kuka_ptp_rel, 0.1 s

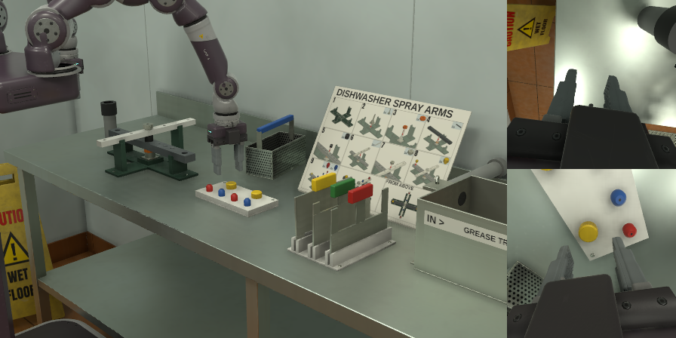R joints 36 54 32 71 2 23 68, 407 -437 854, 1 2 -100, -96 27 0, 52. L joints 23 35 27 103 1 15 -24, 386 326 939, 0 0 -100, 0 -100 0, 38. Torso joints 820. Base. Camera -827 -1891 1494, 64 70 -32, 73 -68 -2

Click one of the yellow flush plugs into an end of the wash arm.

R: PTP_REL {A1 0.13, A2 0.07, A3 -0.04, A4 -0.09, A5 0.12, A6 0.04, A7 -0.34}
